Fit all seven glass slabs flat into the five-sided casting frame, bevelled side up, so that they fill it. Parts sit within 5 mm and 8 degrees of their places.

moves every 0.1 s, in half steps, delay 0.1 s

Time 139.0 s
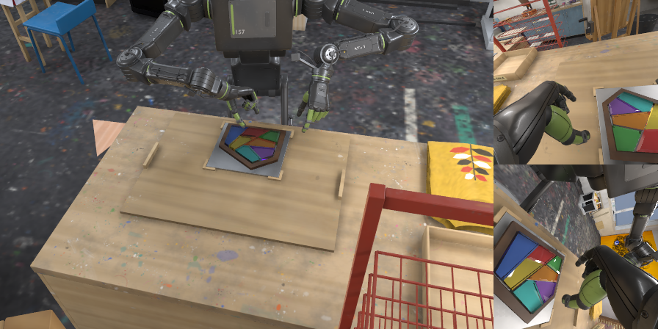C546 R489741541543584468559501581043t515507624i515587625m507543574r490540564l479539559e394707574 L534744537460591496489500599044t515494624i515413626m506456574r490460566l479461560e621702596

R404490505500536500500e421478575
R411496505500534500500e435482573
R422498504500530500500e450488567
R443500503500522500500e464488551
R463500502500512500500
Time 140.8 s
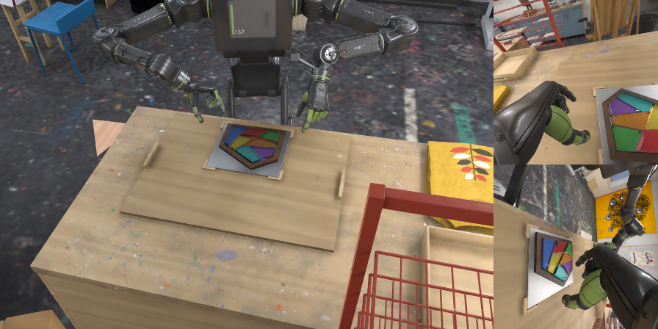C546 R460738542528584454584501554043t515507624i515587625m507543574r490540566l479539559e373701598 L533744537460591496489500599044t515494624i515413626m506456574r490460566l479461560e621702596

hold
hold
hold
hold
hold
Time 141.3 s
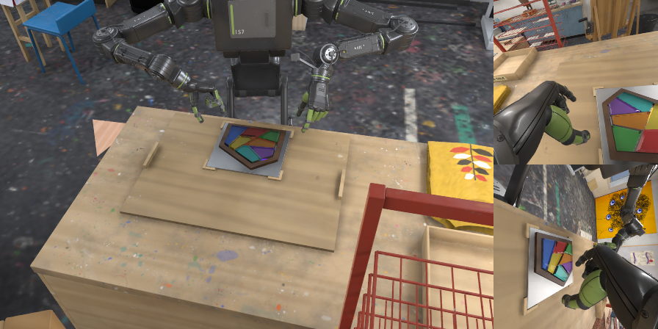C546 R460738542528584454584501554043t515507624i515587625m507543574r490540566l479539559e373701598 L533744537460591496489500599044t515494624i515413626m506456574r490460566l479461560e621702596

hold
hold
hold
hold
hold
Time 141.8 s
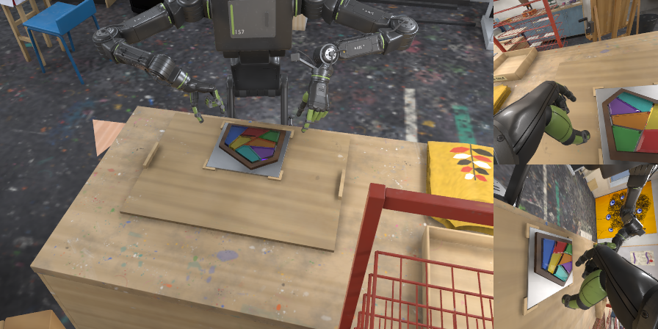C546 R460738542528584454584501554043t515507624i515587625m507543574r490540566l479539559e373701598 L533744537460591496489500599044t515494624i515413626m506456574r490460566l479461560e621702596

done
